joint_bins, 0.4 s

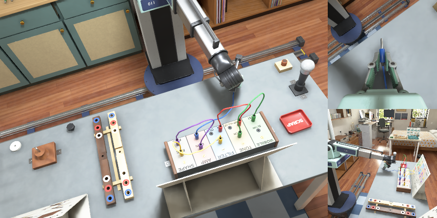R joints -8 78 127 129 23 -104 43, 635 174 819, -48 32 -82, 56 83 0, 13. Torso joints 667. Base. Camera 1392 -210 1903, -56 3 -83, 26 96 -14

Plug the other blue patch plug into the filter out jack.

137 141 116 116 139 140 106 1 128 128 128 128
